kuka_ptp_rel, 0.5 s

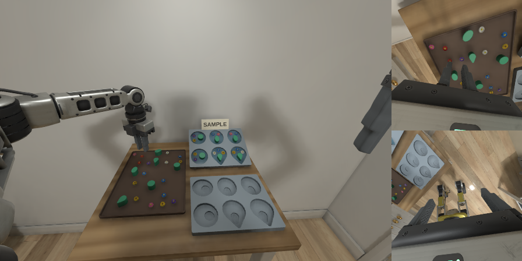R joints 140 37 -102 102 -47 101 -115, 344 -138 334, 0 0 -100, 0 -100 0, 110. L joints 106 68 -111 83 97 -86 13, 459 444 85, 0 0 -100, 0 -100 0, 23. Torso joints 330. Base. Camera 121 40 430, 78 39 -49, 44 -90 0

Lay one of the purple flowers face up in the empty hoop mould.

R: PTP_REL {A1 -0.18, A2 0.15, A3 -0.13, A4 0.46, A5 -0.19, A6 -0.37, A7 0.12}
L: PTP_REL {A1 -3.81, A2 -0.73, A3 0.27, A4 1.90, A5 -1.13, A6 3.70, A7 -24.39}
SET_torso({t1 2.7})
